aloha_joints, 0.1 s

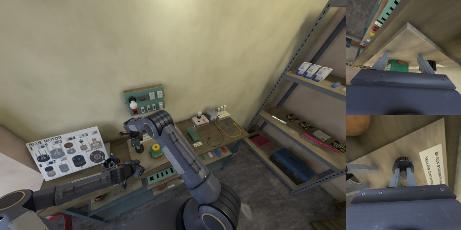R joints -27 72 -14 62 -7 54 131, 576 12 772, 0 0 -100, 97 -26 0, 18. L joints 39 80 49 119 -142 36 54, 451 13 737, 42 -53 -73, 79 62 0, 76. Torso joints 476. Base. Camera 49 -31 1497, 68 -29 -67, -39 -92 0
[0.689, 1.391, 0.855, 2.084, -2.475, 0.633, 0.940, 0.69, -0.473, 1.252, -0.241, 1.083, -0.119, 0.949, 2.285, 0.16, 0.476, 0.000, 0.000, 0.000]

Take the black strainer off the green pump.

[0.682, 1.399, 0.845, 2.075, -2.472, 0.637, 0.938, 0.69, -0.474, 1.252, -0.241, 1.084, -0.119, 0.950, 2.286, 0.34, 0.475, 0.000, 0.000, 0.000]
